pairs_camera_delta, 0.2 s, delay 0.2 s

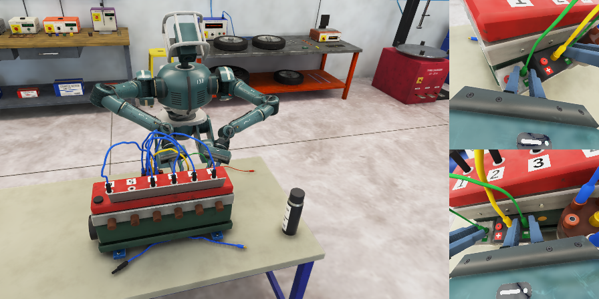R -184 105 1265, 34 88 -33, -91 23 -34, 20. L -63 107 1308, -34 88 -35, -93 -25 27, 20. Base. Camera 954, 5 -84 -54

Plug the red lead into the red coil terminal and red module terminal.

R: position x=-2 y=-5 z=+3 | L: position x=+1 y=-2 z=+2 rotation rx=+0.1 ry=+0.0 rz=+0.0 | base forward=+0 left=+0 turn_left=+0.0
